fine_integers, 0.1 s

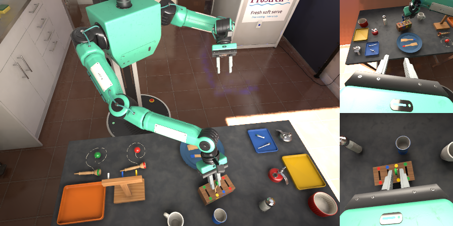R 908 -175 96, 51 -14 -85, -27 -96 -1, 19. L 593 190 282, 62 -48 -62, -71 -69 -18, 42. Camera 992 -497 896, -47 41 -78, 64 76 1
90842,-17545,9606,29282,-4020,8428,1850,59296,19018,28191,24158,-11423,12628,4227

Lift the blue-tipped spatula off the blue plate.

88455,-17278,13490,29349,-4081,8542,1850,61164,16691,27786,25535,-9265,12596,4227
